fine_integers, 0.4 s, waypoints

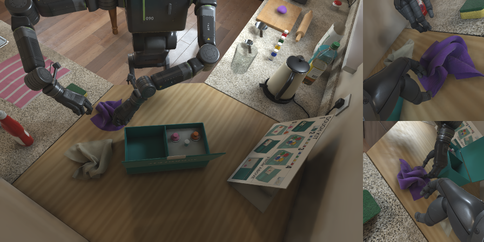R 394 -396 70, 0 0 -100, 32 95 0, 44, tips 15 17 124, 24 76 125, 7 77 125, -10 40 66, -21 39 60. L 440 -218 18, 1 -2 -100, -38 93 -2, 41, tips 15 -18 124, 24 -74 125, 6 -75 125, -10 -40 66, -22 -39 59. Base. Camera 1045 -199 988, -49 22 -85, 22 97 12
39444,-39610,7013,5106,30957,-37,4426,1450,1708,12423,2362,7614,12531,662,7653,12548,-962,4040,6596,-2118,3906,5967,44017,-21755,1812,-6048,30743,-358,4103,1475,-1849,12442,2371,-7425,12530,621,-7479,12527,-992,-4016,6633,-2151,-3865,5918,0,0,0

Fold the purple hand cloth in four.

39415,-39601,7033,5109,30958,-31,4441,1465,1681,12424,2358,7621,12528,658,7660,12544,-962,4039,6603,-2094,3910,5977,43899,-21766,1055,-6039,30744,-358,4152,1487,-1807,12467,2372,-7525,12530,624,-7545,12531,-999,-4051,6632,-2089,-3875,5839,-13,-2,0
